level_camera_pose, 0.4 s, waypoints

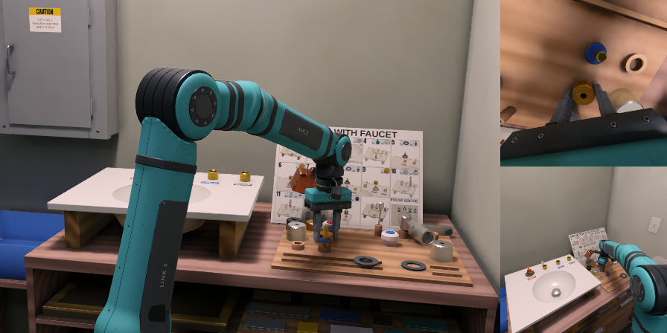R 208 480 1423, 0 100 0, -95 0 -30, 39. Base. Camera 1328, 1 21 98, 100 -3 0
R552620606500600500405500470039 B500500500

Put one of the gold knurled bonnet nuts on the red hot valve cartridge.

R551614606500600500405500468034
